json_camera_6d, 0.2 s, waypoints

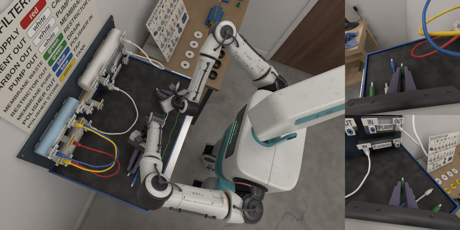R -55 -105 1099, -46 -30 84, 83 -49 28, 12. L -176 233 984, -43 81 39, -85 -51 11, 13. Base. Camera 1030, 10 -37 -92
{"right": {"position": [-0.055, -0.105, 1.099], "rotation": [-0.324, -0.822, -0.469, 0.827, -0.487, 0.282], "gripper": 0.012}, "left": {"position": [-0.176, 0.233, 0.984], "rotation": [-0.290, 0.284, -0.914, -0.854, -0.507, 0.113], "gripper": 0.013}, "base": [0.000, 0.000, 0.000]}

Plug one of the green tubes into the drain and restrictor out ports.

{"right": {"position": [-0.053, -0.104, 1.091], "rotation": [-0.373, -0.790, -0.486, 0.777, -0.553, 0.302], "gripper": 0.000}, "left": {"position": [-0.166, 0.210, 0.956], "rotation": [-0.396, 0.218, -0.892, -0.747, -0.642, 0.175], "gripper": 0.000}, "base": [0.000, 0.000, -0.001]}
